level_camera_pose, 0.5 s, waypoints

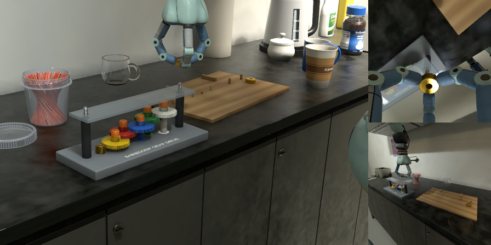R 6 295 1160, -1 100 0, 94 1 -35, 25, tips 0 -21 132, 17 9 131, -18 9 131. Base. Camera 447, 1 34 94, 100 -3 0
R502574540499600500594501465025t500500500i500500500m500500500 B500500500

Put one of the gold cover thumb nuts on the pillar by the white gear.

R501575537499600500594501465010t500507496i490495493m510494494
